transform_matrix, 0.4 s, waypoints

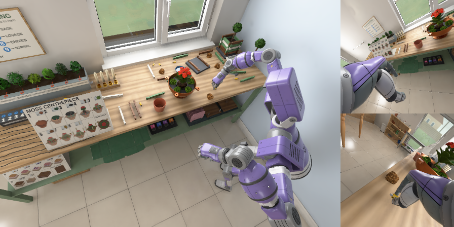R 503 -361 843, -1 1 -100, 49 87 0, 1, tips 15 35 125, 16 58 126, 7 45 63, -10 43 56. L 421 370 1133, 0 1 -100, -99 15 0, 33, tips 15 -14 124, 15 -80 125, 7 -44 74, -10 -40 66. Base. Camera 524 730 1947, 16 -52 -84, -90 -42 9
right matrix: -0.872 0.489 -0.005 0.503 0.489 0.872 0.007 -0.361 0.008 0.003 -1.000 0.843; gripper: 0.001; thumb: 0.015 0.035 0.125; index: 0.016 0.058 0.126; middle: 0.007 0.045 0.063; ring: -0.010 0.043 0.056
left matrix: -0.150 -0.989 0.000 0.421 -0.989 0.150 0.006 0.370 -0.006 0.001 -1.000 1.133; gripper: 0.033; thumb: 0.015 -0.014 0.124; index: 0.015 -0.080 0.125; middle: 0.007 -0.044 0.074; ring: -0.010 -0.040 0.066
base: 0.000 0.000 0.000

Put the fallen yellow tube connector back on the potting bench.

right matrix: -0.872 0.489 0.002 0.504 0.489 0.872 0.003 -0.361 -0.001 0.004 -1.000 0.821; gripper: 0.000; thumb: 0.016 0.046 0.121; index: 0.018 0.047 0.122; middle: 0.006 0.045 0.063
left matrix: -0.150 -0.989 -0.001 0.421 -0.989 0.150 0.006 0.370 -0.006 0.002 -1.000 1.133; ring: -0.010 -0.040 0.065
